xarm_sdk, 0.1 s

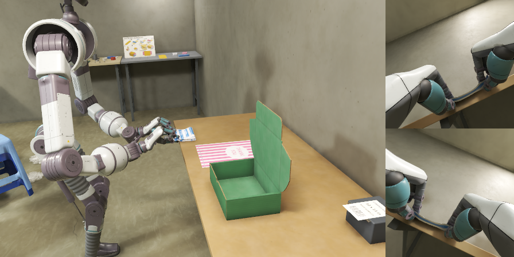R 524 -41 14, 91 20 -37, 38 0 93, 0, tips 21 46 155, 25 65 155, 8 53 86. L 518 78 12, 91 -17 -37, -38 -1 -93, 0, tips 21 -44 154, 25 -64 155, 9 -54 82. Base. Camera 432 -1623 666, 11 93 -36, 99 -14 -5
right.set_servo_cartesian([524.1, -40.8, 13.6, 111.8, -4.2, 101.0])
right.set_gripper_position(0)
right.move_thumb(20.8, 45.9, 154.7)
right.move_index(24.9, 65.1, 155.1)
right.move_middle(8.5, 53.4, 85.7)
left.set_servo_cartesian([518.0, 77.7, 12.3, -111.7, -4.3, -99.0])
left.set_gripper_position(0)
left.move_thumb(21.1, -44.5, 154.1)
left.move_index(25.1, -63.9, 154.9)
left.move_middle(8.8, -53.9, 82.3)
base.move(0.0, 0.0, 0.0)

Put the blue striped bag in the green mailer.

right.set_servo_cartesian([525.0, -41.3, 15.6, 111.8, -4.2, 101.0])
right.move_thumb(22.6, 61.9, 149.8)
right.move_index(26.8, 52.5, 150.6)
right.move_middle(8.5, 53.4, 81.7)
left.set_servo_cartesian([518.0, 77.7, 14.2, -112.2, -4.1, -99.0])
left.move_thumb(22.1, -58.1, 150.2)
left.move_index(27.1, -51.7, 150.8)
left.move_middle(8.8, -54.9, 79.3)
base.move(-0.1, 0.0, 0.0)
